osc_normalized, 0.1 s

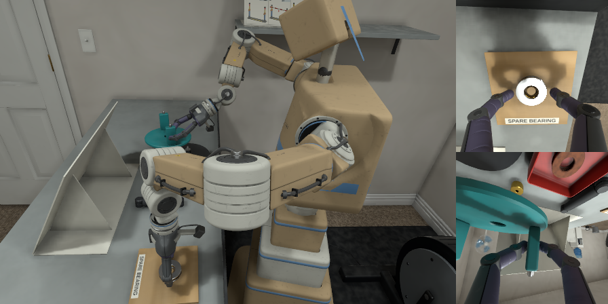R 487 10 170, 71 49 -50, -57 82 0, 11, tips 0 -13 145, 0 14 146. L 352 414 34, 0 0 -100, -31 95 0, 61, tips 0 39 146, 0 -39 146. Base. Camera 157 812 653, 13 -83 -54, -98 -18 4

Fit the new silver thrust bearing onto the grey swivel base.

[0.000, 0.000, 0.000, 0.000, 0.000, 0.000, 1.00, 0.000, 0.000, 0.000, 0.000, 0.000, 0.000, -0.001, 0.001, -0.013, 0.000, 0.000, 0.000, 0.17, 0.000, 0.007, -0.003, 0.000, 0.000, 0.000, 0.000, 0.000, 0.000]
